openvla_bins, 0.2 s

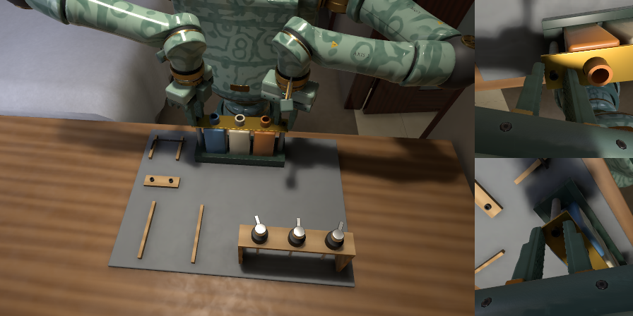R -100 -100 737, 1 59 81, 49 -71 51, 22. L 112 -88 726, 1 58 81, -90 -34 26, 22. Base. Camera 695, -1 -58 -82

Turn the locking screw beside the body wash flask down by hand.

128 128 128 127 76 58 50 128 128 128 127 78 58 52 128 128 128
